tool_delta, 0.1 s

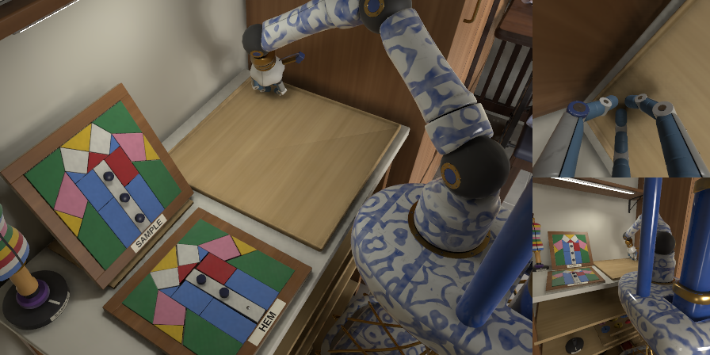R 13 820 1115, 15 87 47, -27 50 -83, 13, tips 0 -14 147, 13 7 146, -12 7 146. Base. Camera 845, -1 73 68, 100 1 0

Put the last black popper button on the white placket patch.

R500500500500500500503t500497500i503502500m497502500 B500500500
